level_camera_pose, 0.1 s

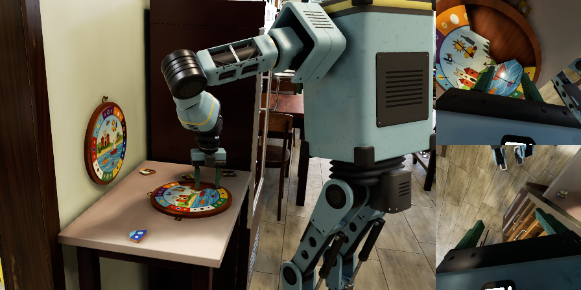R 369 239 1532, 0 100 0, -85 0 -53, 110. L -16 525 1238, 0 100 0, 98 0 19, 57. Base. Camera 569, 1 30 95, 100 -4 0
R592560633500600500415500447110 L496631560500600500598500519057 B500500500

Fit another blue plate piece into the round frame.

L493630566500600500595500530067
